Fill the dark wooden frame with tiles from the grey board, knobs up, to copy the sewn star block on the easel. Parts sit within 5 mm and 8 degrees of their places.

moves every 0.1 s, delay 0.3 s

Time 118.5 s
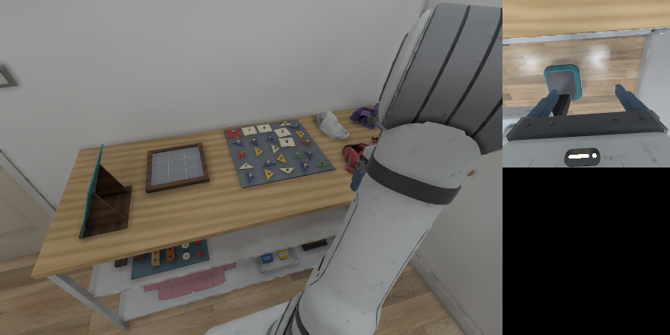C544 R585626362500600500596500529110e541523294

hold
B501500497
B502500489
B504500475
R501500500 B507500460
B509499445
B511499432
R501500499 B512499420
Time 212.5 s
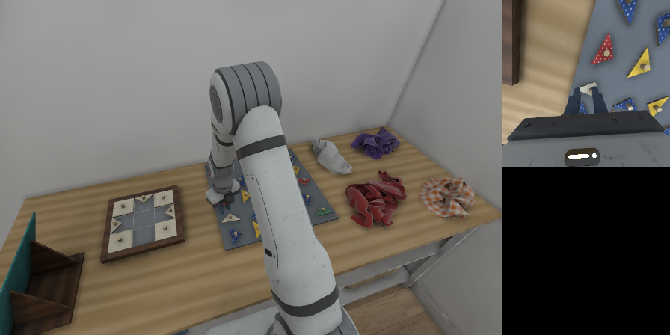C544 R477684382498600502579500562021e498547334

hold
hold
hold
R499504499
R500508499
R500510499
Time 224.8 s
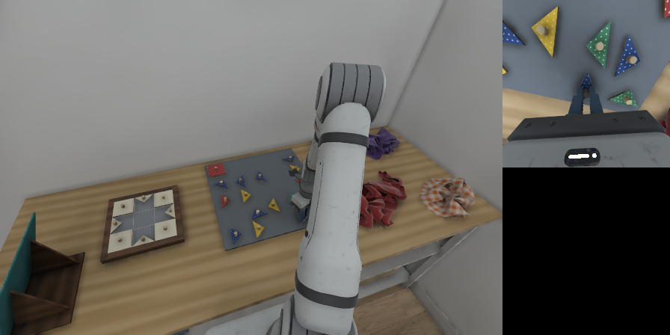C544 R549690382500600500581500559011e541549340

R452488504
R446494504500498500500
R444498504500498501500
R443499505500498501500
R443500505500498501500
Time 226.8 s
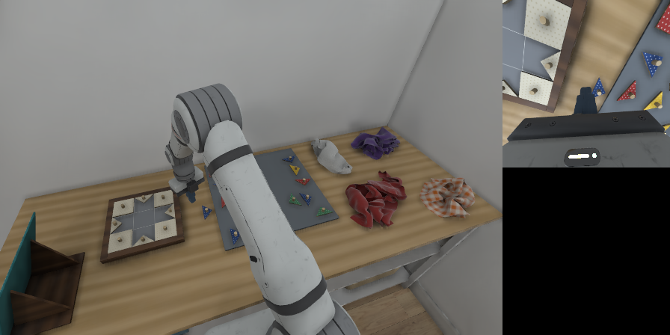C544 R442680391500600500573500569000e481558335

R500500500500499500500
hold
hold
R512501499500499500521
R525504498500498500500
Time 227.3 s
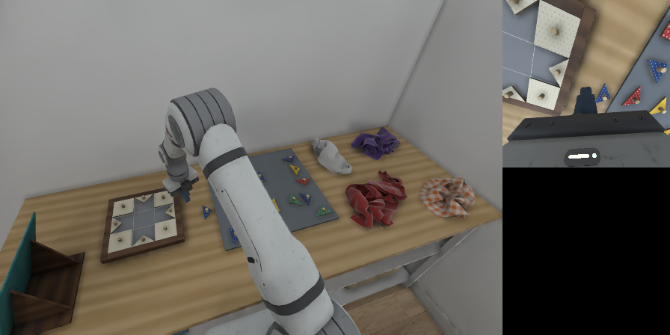C544 R439680391500600500572500569000e480559335

R537509497500496500500
R540515497500495500500
R529516497500496500500
R514512499
R503506499
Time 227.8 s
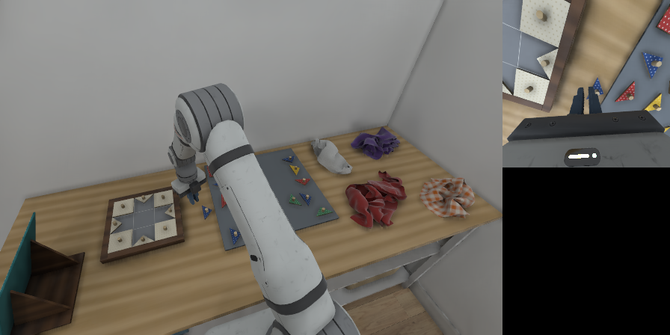C544 R446681390500600500570500571008e484556336

hold
hold
R500504500
R500510500
R500514500
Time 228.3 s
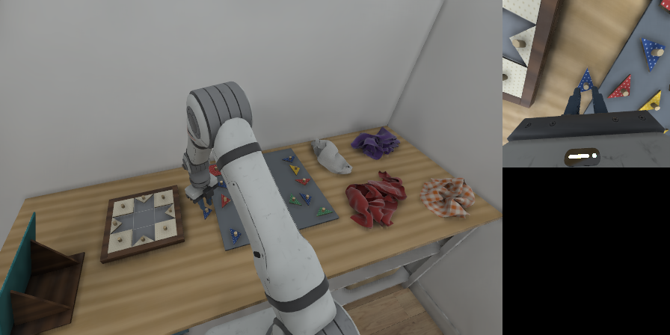C544 R456687389500600500567500574021e487557338

R500514500
R500511500
R500508500
hold
hold
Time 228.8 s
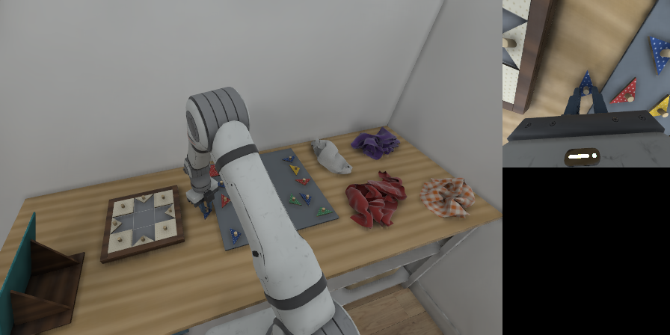C544 R456692389500600500567500574021e486560341

hold
R500500500500500500479
hold
hold
hold
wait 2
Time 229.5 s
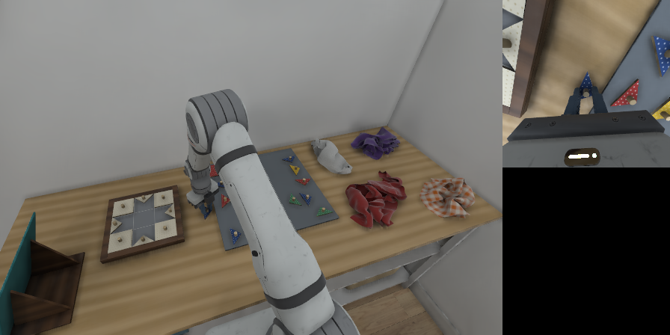C544 R456694390500600500567500574020e485562342

R500497500
R500492500
R499486500
R496479500
R489475500
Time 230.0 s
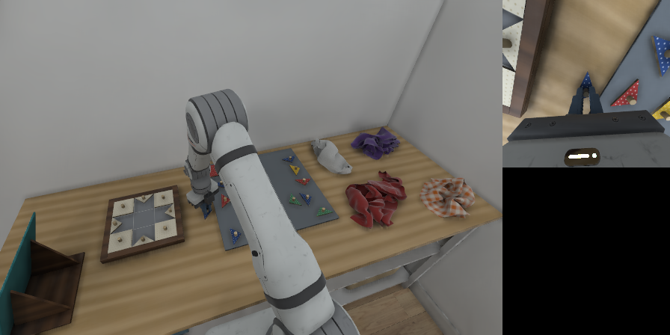C544 R456694390500600500567500574011e485562341

R478475501
R466480503
R456487504
R451493504
R449497504
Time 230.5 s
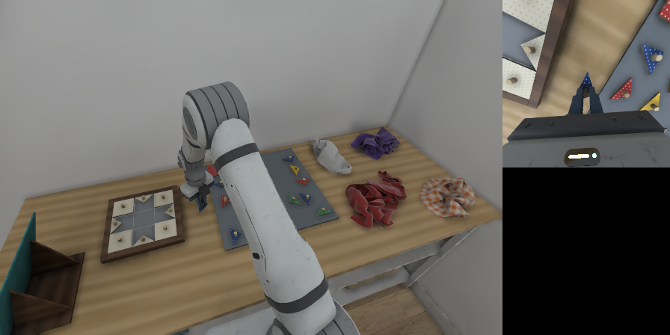C544 R451683390500600500567500574011e485556337

R448500503
R448500504
R449501504
R449503504
R449505504
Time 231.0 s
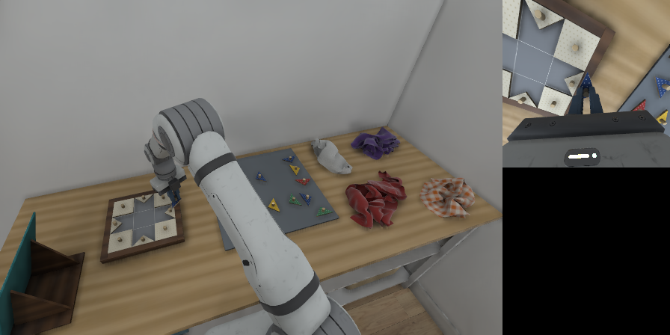C544 R428679392501600500567500574011e473565336

R451506504
R459507503
R468508502
R480507502
R490505501
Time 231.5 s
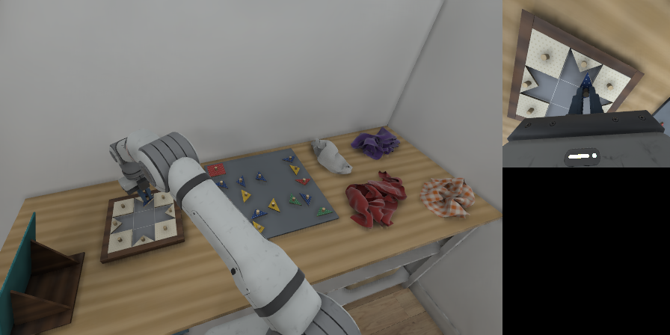C544 R398681394501600499567500574011e459584336

R497502501
hold
hold
hold
hold
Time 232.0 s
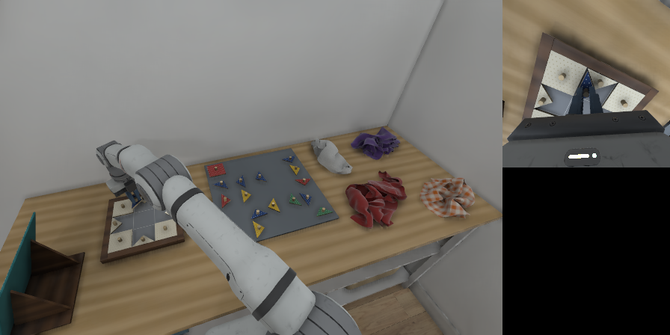C544 R388684395500600500567500574011e454597336

R500503499501499500500
R501507499
R501508499500499500500
R501508499
R500507500
R499505500
R499504501
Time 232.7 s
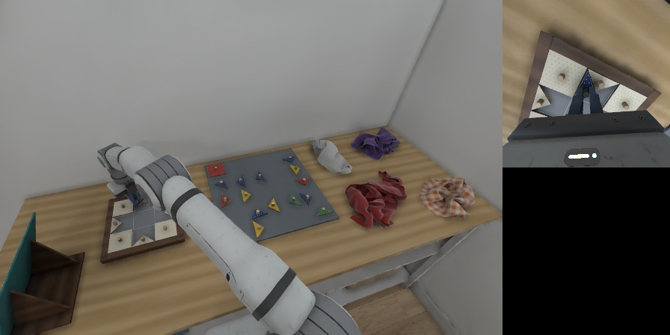C544 R388687394500600500566500575011e454597336

R499504502
hold
hold
hold
R500501500500500500511
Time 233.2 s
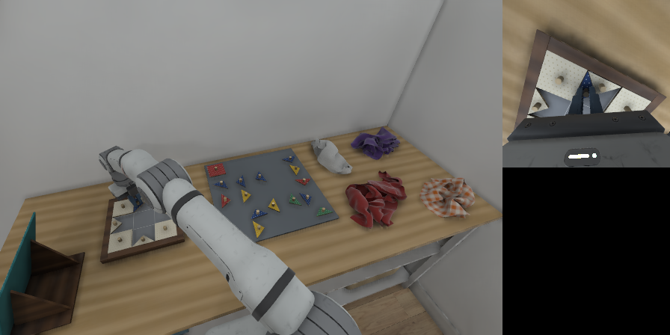C544 R388690395500600500566500575011e453600337

hold
hold
hold
R500497500
R500494500
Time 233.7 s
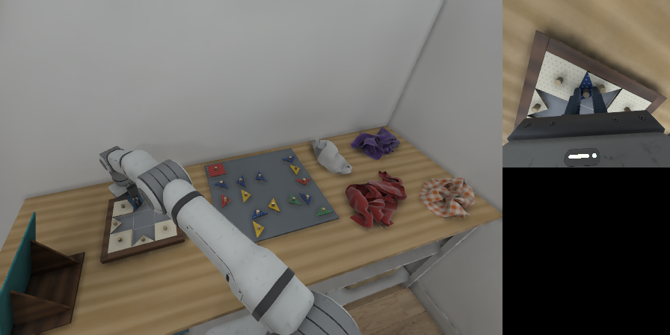C544 R388690395500600500566500575022e453601337

R500490500
R500486499
R503484500500501500500
R508483503500503500500
R518485507500505500500
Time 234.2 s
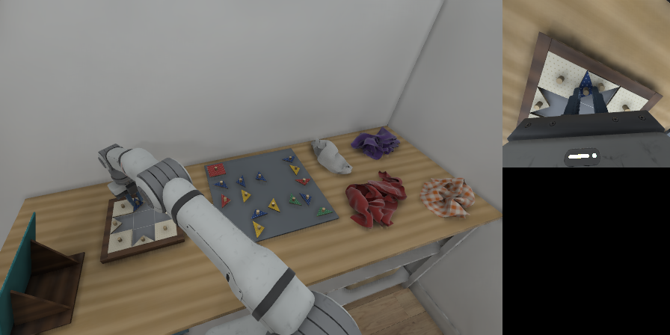C544 R388687395500600500566500575022e454599337

R530490509500506500500
R539495512500507500500
R545498515500507500500
R548499516500507500500
R549499516500507500500
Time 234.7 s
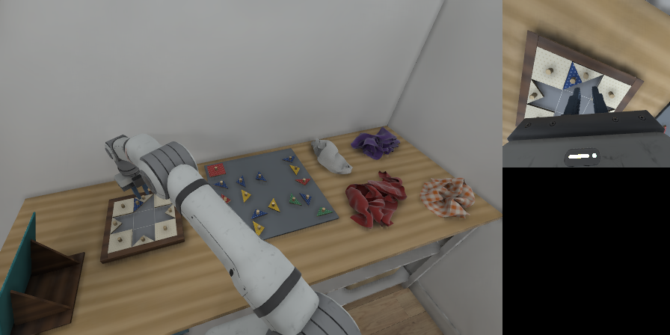C544 R398680398500600500572500570022e458589337

R549499516500507500500
R549500516500507499500
R549500516500507499500
R549500516500507500500
R549499516500507500500
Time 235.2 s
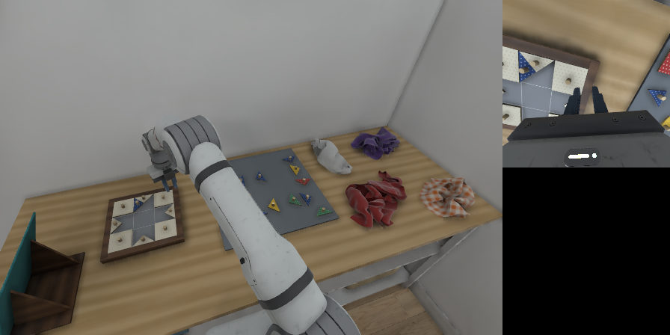C544 R421680406499600500580500561022e471576342

R549499516500507500500
R549499516500507500500
R549500516500507499500
R549501516500507499500
R548503516500507500500
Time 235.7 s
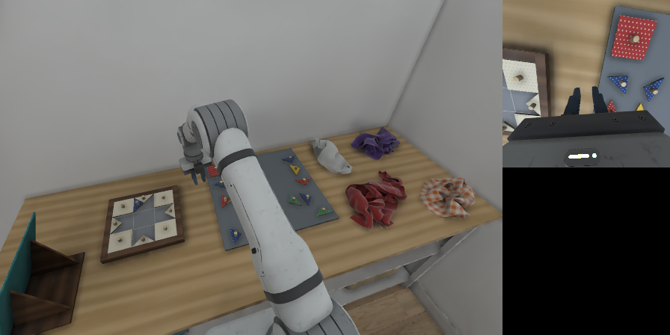C544 R450680416499600500588500548022e485570347

R548505516500507500500
R547508515500507500500
R540510513500507500500
R530511510500506499500
R519510506500505499500
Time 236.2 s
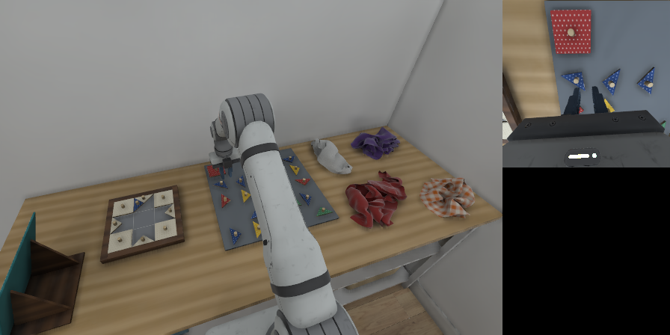C544 R476682425500600500593500536022e499569353

R509507503
hold
R500501500500501500500
hold
hold
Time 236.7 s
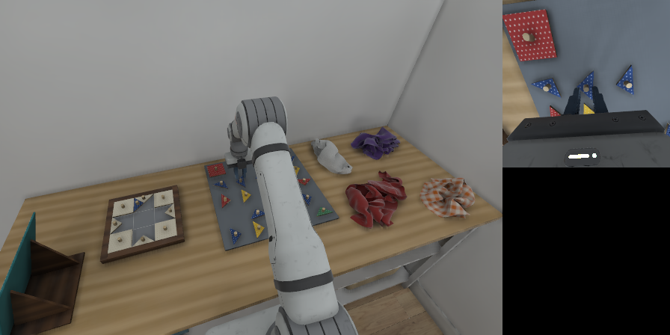C544 R488686429500600500596500528022e506572357

hold
R500503499
R500508499
R500511499
R500510500
R500508500
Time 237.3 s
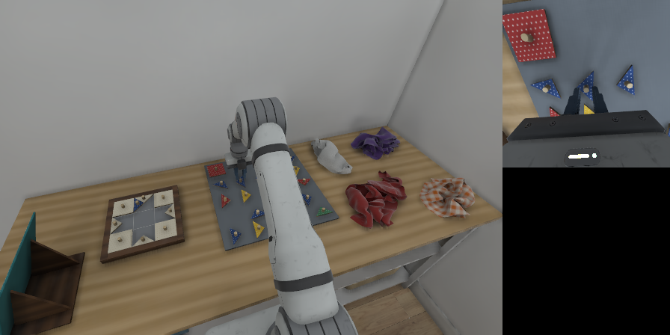C544 R488688429500600500596500527022e506573357

R500506500
hold
hold
hold
hold
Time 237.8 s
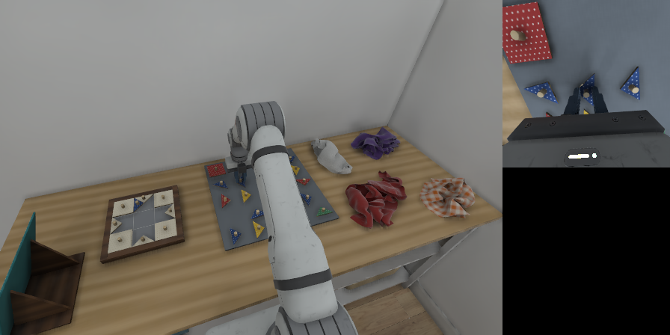C544 R488692428500600500596500527022e506576358

R500500500500500500478
hold
hold
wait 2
R500496500
R500490499
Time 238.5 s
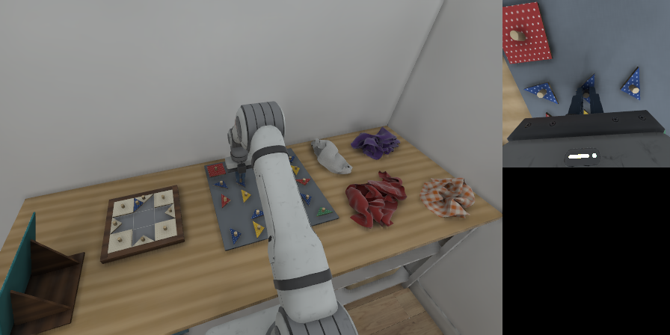C544 R488692429500600500596500527011e506576358

R498484498
R494480497500499500500
R483479495
R473480491500499500500
R461485487500498500500
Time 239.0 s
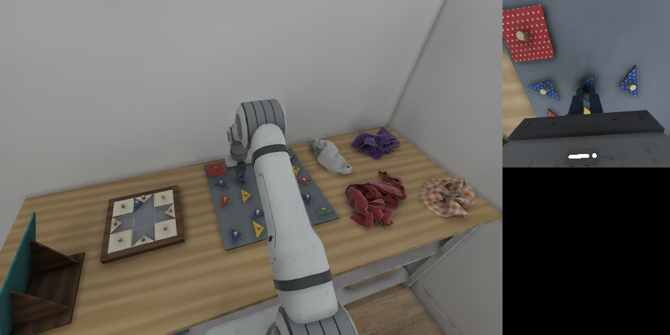C544 R488689428500600500596500527011e506573357

R454491484500498500500
R450496483500498500500
R449498483
R449499483500499500500
R448500483500498501500
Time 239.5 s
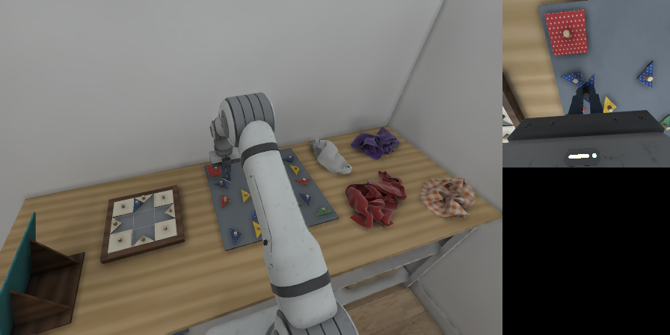C544 R471680423500600500595500530011e497568352

R449500483500498501500
R449500483500498500500
R449500483
R449500483500499501500
R449502483500498501500
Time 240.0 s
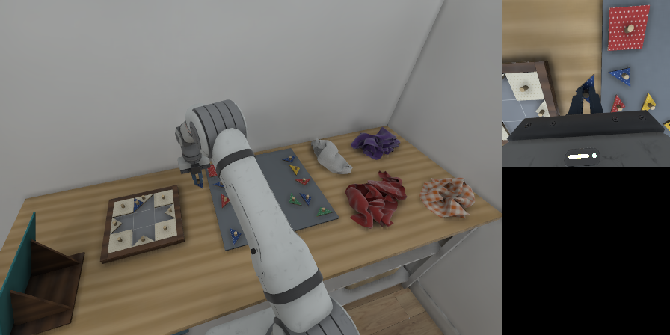C544 R446680414500600500594500533011e483570346

R449503483
R451506483500498500500
R454507485
R464507488
R474507491500499501500
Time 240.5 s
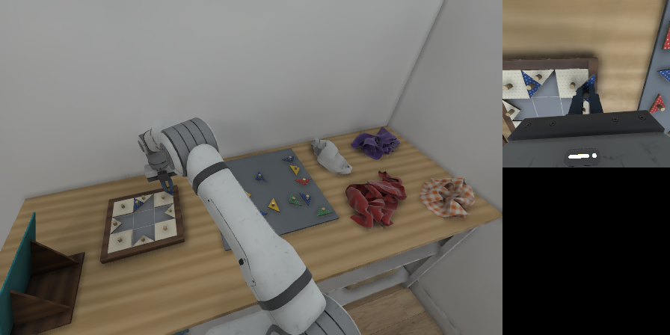C544 R416680404500600500593500536011e468578341

R486505495
R494504498500499500500
hold
hold
R501500500
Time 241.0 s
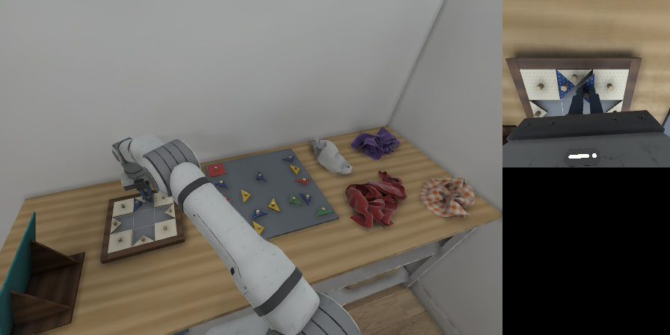C544 R399684398500600500593500538011e459588338

hold
hold
R500503499
R501507498
R501509498
R500509500
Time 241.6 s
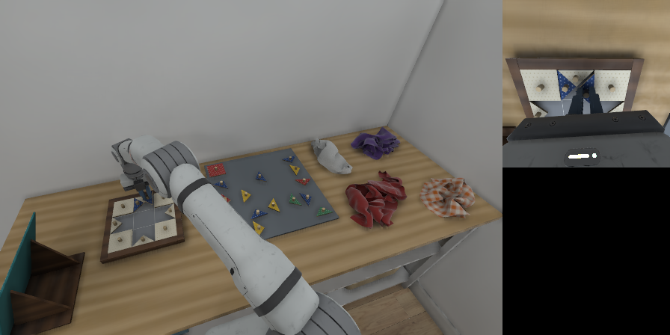C544 R398685398500600500592500538011e459589338

R500507500
R500504501
R501502501
R501502502
R500502502
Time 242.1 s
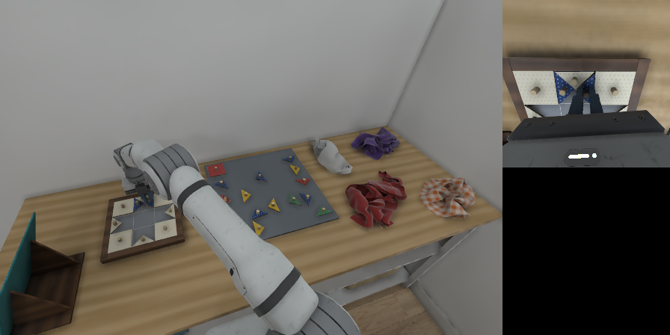C544 R398689398500600500592500538011e458591339

hold
hold
hold
R500500500500500500511
hold
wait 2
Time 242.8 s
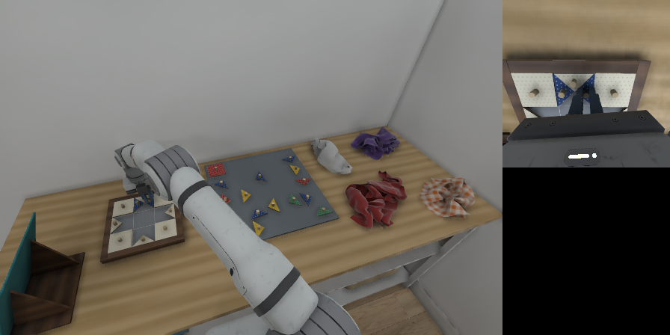C544 R398690399500600500592500538011e458593339

hold
hold
R500498499
R500495499
R500490500
R501486500500501500500
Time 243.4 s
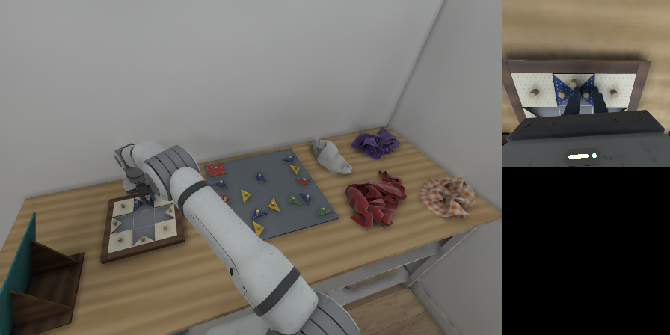C544 R398690399500600500592500538022e458593339

R504483500500502500500
R510483500500504500500
R520486501500507500500
R532490502500509500500
R543494501500509500500
